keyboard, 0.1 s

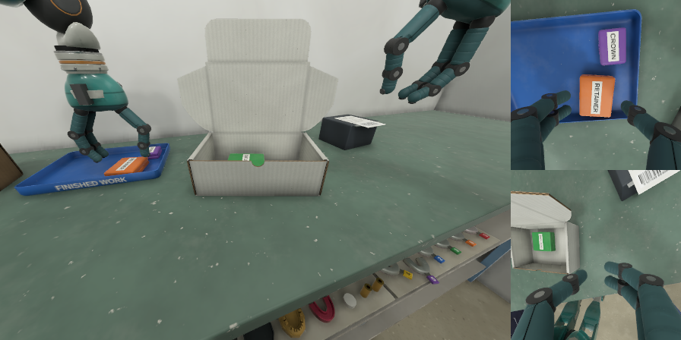R 231 21 298, -26 96 13, 97 25 5, 24, tips 0 -21 146, 12 20 146, -12 20 147. L -287 148 337, -1 100 1, 99 0 14, 72, tips 0 45 145, 12 -44 147, -12 -44 147. Base. Head 0 30. Camera 1062, 0 50 87, 100 0 0

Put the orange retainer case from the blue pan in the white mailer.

R> x1 L> f7
